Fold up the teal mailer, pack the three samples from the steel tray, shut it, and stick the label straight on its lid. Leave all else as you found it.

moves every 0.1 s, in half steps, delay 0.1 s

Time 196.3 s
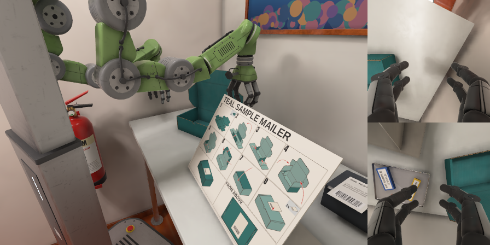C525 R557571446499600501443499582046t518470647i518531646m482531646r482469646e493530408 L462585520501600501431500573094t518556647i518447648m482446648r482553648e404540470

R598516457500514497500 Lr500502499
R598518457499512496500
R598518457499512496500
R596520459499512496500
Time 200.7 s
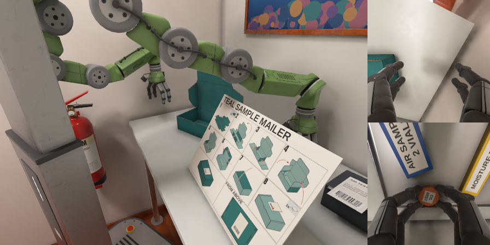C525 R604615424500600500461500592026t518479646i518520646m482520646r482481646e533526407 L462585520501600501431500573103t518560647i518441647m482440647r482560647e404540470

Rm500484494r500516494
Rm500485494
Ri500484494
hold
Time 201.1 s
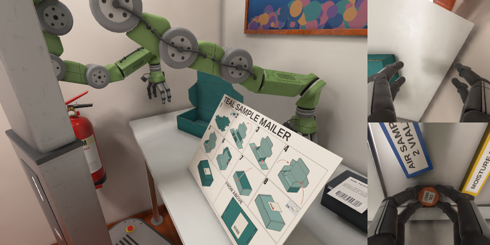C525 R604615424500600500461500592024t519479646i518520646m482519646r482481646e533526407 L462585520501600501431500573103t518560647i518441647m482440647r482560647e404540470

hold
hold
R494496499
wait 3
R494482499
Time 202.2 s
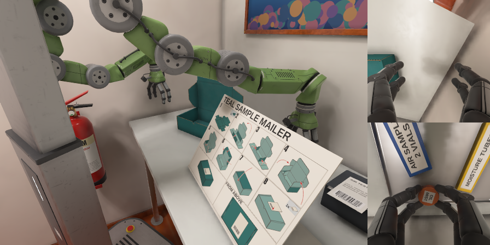C525 R604609424500600500461500592024t519479646i518520646m482519646r482481646e530528406 L462585520501600501431500573103t518560647i518441647m482440647r482560647e404540470

R478398507
R465396513500506503500e475490503
R448406521500514503500
R430426530500522503500
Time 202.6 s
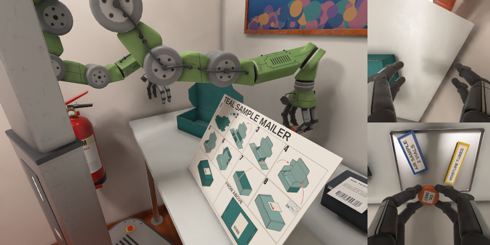C525 R599588426501600500463500593024t519479646i518520646m482519645r482481646e524528406 L462585520501600501431500573103t518560647i518441647m482440647r482560647e404540470

R415444536500528503500
R405460543500532503500
R402472545500536503500
R399478545501538504500
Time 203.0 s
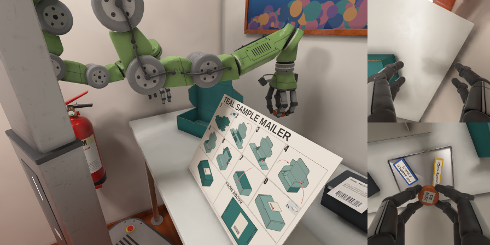C525 R582575433501600500481501598024t519479646i518520646m482519645r482481646e510528408 L462585520501600501431500573103t518560647i518441647m482440647r482560647e404540470

R399480545501538504500
R403482544500536503500
R411488544500536503500e447498502
R423496540501538504500e461508504
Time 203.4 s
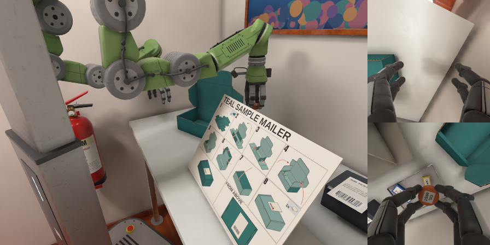C525 R562571443501600500509500600024t519479646i518520646m482519645r482481646e494526408 L462585520501600501431500573103t518560647i518441647m482440647r482560647e404540470

R436504538501538504500e471516504 Le501500502
R446512535500538503500e476518505 Le501496502
R452516533501538502500
R454516532501538502500
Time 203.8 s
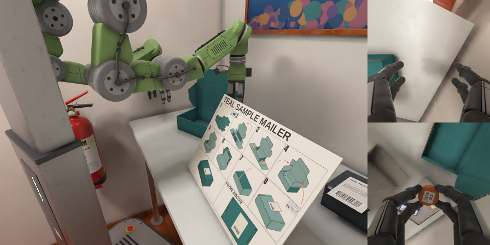C525 R547571451501600500536500593024t519479646i518520646m482519645r482481646e486529408 L462585520501600501431500573103t518560647i518441647m482440647r482560647e404540470

R454516532501538502500
R454524539501538502500
R457534547500534500500
R471554559500524500500i501484494m501485494r501516493
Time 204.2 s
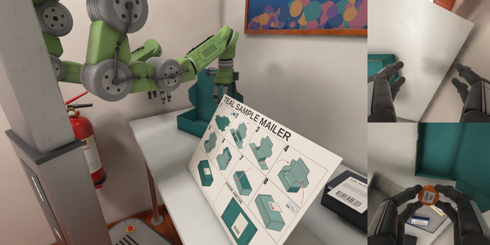C525 R538576459500600500562500579024t519479646i518520646m482519645r482481646e482530408 L462585520501600501431500573103t518560647i518441647m482440647r482560647e404540470

R487570567501512502500i501484494m501485494r501516493
R497586557501504502500i501484494m501485494r501517493
R500594540i501484494m501485495r501517494
R500596520i501483494m501485495r501517494
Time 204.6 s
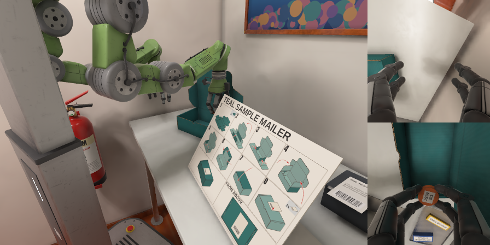C525 R534591472499600499571502571024t519479646i518520646m482519645r482481645e484534415 L462585520501600501431500573103t518560647i518441647m482440647r482560647e404540470

R501590504i501483494m501485495r501517494
R500568497i501483494m501485494r501517494
R500546497i501483494m501485494r501517494
R502530499i501483493m501485494r501517493
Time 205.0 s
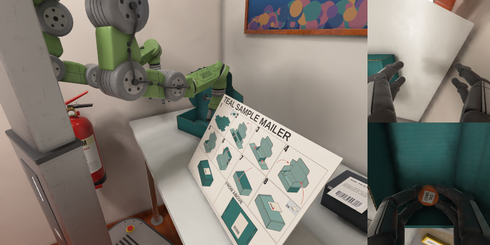C525 R534610475499600499571502571024t519479646i518520646m482519645r482481646e485541417 L462585520501600501431500573103t518560647i518441647m482440647r482560647e404540470

R499524498i502483493m502485494r502517493
R499512498i502483493m502485494r502517493
Ri502484494m502485495r502517494
Ri502484494m502485495r502517494
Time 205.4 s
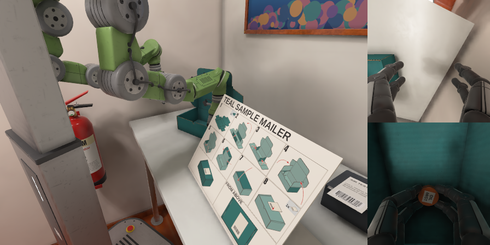C525 R535615475499600500570501571024t519479646i518519645m482519645r482481645e485543417 L462585520501600501431500573103t518560647i518441647m482440647r482560647e404540470

Ri502484494m502485495r502517494
Ri502484494m502485495r502517494
Rt499511496i502484494m502485495r502517494
R499500498i502484494m502485494r502517493
R502500499i502484494m502485494r502517493
R502500499i502484494m502485494r502517494
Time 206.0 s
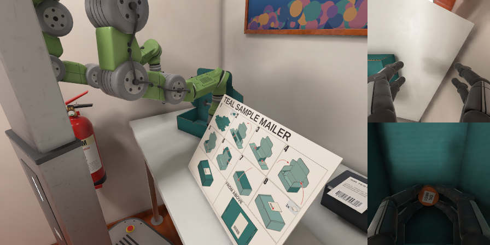C525 R535615474499600500570501571024t519479646i518519645m482519645r482481646e485543417 L462585520501600501431500573103t518560647i518441647m482440647r482560647e404540470

Ri502484494m502485495r502517494
Ri502484494m502485495r502517494
Ri502484494m502485495r502517494
Rt499506498i501491497m501492497r501509497
Rt500499500i500499500m500499500r500501500
Ri500501500m500501500r500499500
Rt500499500i500501500m500501500r500498500
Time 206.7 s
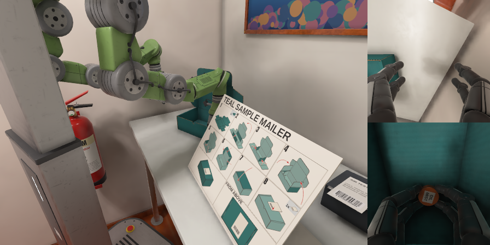C525 R535615475499600500570501571026t519479646i518520646m482519646r482480646e485543417 L462585520501600501431500573103t518560647i518441647m482440647r482560647e404540470

Rt500499500i500502500m500502500r500498500
Rt500498500i500502500m500502500r500498500
Rt500494500i500506500m500507500r500494500
Rt500494500i500506500m500508500r500494500
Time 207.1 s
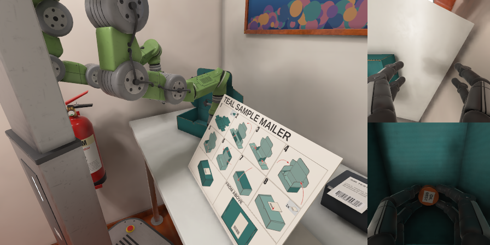C525 R535615475499600500570501571031t519476646i518523646m482522646r482477646e485543417 L462585520501600501431500573103t518560647i518441647m482440647r482560647e404540470

Rt500496500m500506500
hold
hold
hold
R499494498 L499494498
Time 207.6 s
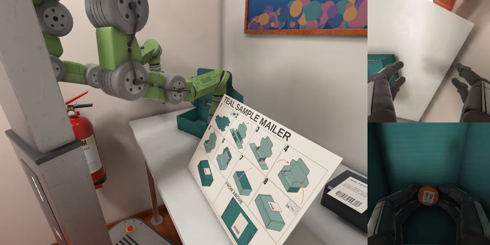C525 R535615475499600500570501571042t519471646i518529646m482529646r482472646e485543417 L462585520501600501431500573103t518560647i518441647m482440647r482560647e404540470

R499484498e500486500 L499484498e501484502
R499468498e500470500 L499468498e501470502
R499454498e500458500 L497454500e501458502
R496448498e500454500 L497448500e501454502
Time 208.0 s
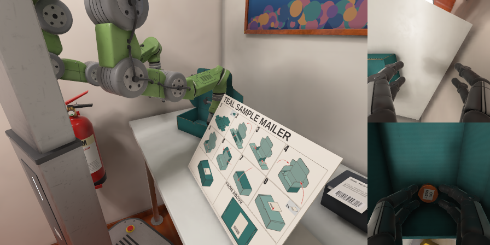C525 R535612475499600500570500571042t519471646i518529646m482529646r482471646e485540417 L462581520501600501431500573103t518560647i518441647m482440647r482560647e404536470

R497450500e501454502 L499450498e501452502
R499452498e501454502 L499452498e501454502
R499454498e501454502 L499454498e501456502
R499456498e501454502 L499456498e501456502
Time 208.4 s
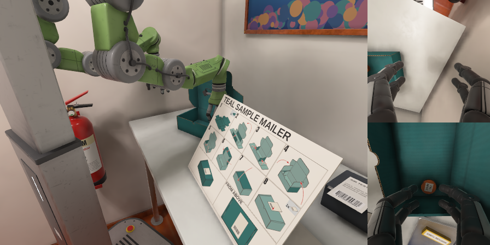C525 R535601475499600500570500571042t519471646i518529646m482529646r482471646e485530417 L462570520501600501431500573103t518560647i518441647m482440647r482560647e404526470

R499456498e501456502 L497456500e501456502
R499460498e501458502 L497460500e501460502
R499474498e501466502 L498474497e500470500
R499488498
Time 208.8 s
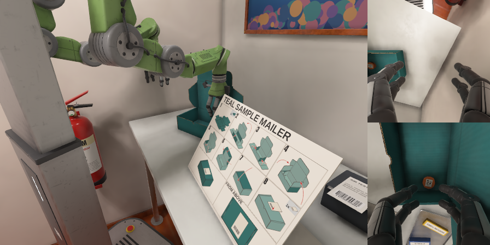C525 R535592474499600500570500571042t519471646i518529646m482529646r482471646e485521416 L462561520501600501431500573103t518560647i518441647m482440647r482560647e404517470

L499498498
hold
hold
hold
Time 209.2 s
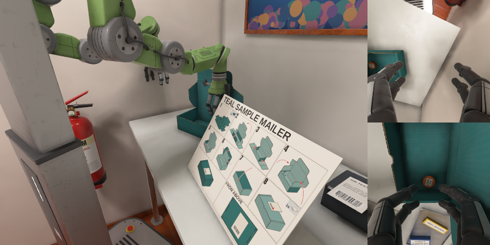C525 R535590474499600500570501571042t519471646i518529646m482529646r482471646e485519417 L462560520501600501431500573103t518560647i518441647m482440647r482560647e404515470

R498494494500496500500t500496500i500504500m500504500r500496500
R497488490500492500500
R497478482502482499500
R498470474500474497500
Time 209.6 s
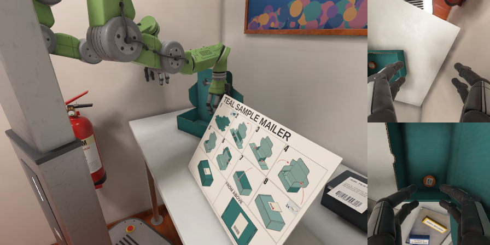C525 R535589474499600500568501573047t519468646i518531646m482531646r482469646e484519416 L462560520501600501431500573103t518560647i518441647m482440647r482560647e404515470

R498466467499468498500
R498462464500466500500
R500462463500466500500
R506462461498466501500
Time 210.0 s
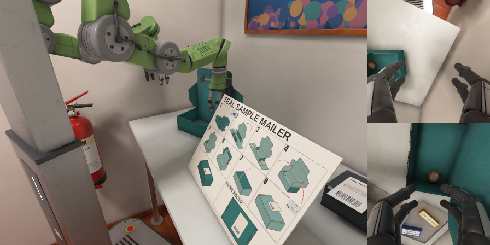C525 R535582467501600501550499587050t519467646i518532646m482533646r482468646e481518411 L462560520501600501431500573103t518560647i518441647m482440647r482560647e404515470

R525462454498464501500
R545464447500466500500
R564470442500468500500
R579478442497472500500
